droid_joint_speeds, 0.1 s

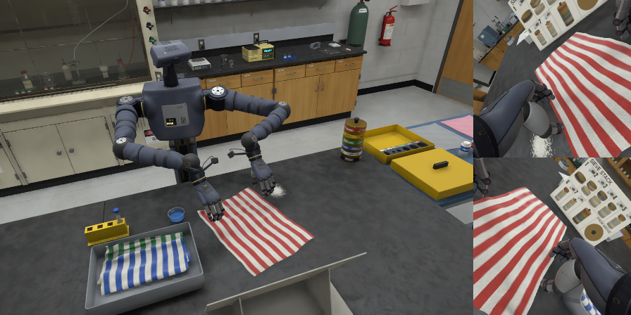R joints 81 1 -88 65 -122 58 -141, 635 122 75, 0 -1 -100, 86 51 0, 52, tips 15 13 125, 21 80 126, 4 81 125, -12 81 122, -28 83 109. L joints 68 67 -76 115 45 -73 72, 536 332 72, 0 0 -100, -95 -32 0, 52, tips 15 -13 124, 21 -80 126, 4 -80 126, -12 -80 122, -28 -83 109. Torso joints 727. Base. Camera 1571 98 899, -84 12 -52, 17 98 -5

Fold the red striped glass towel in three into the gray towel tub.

[0.00, -0.04, -0.01, -0.03, -0.01, 0.00, 0.01, 0.46, 0.000, 0.000, 0.000, 0.000, 0.000, 0.000, 0.000, 0.000, 0.000, 0.000, 0.000, 0.000, 0.000, 0.000, 0.000, -0.01, 0.02, 0.00, -0.01, 0.01, 0.03, -0.02, 0.46, 0.000, 0.000, 0.000, 0.000, 0.000, 0.000, 0.000, 0.000, 0.000, 0.000, 0.000, 0.000, 0.000, 0.000, 0.000, 0.000, 0.000, 0.000, 0.00]
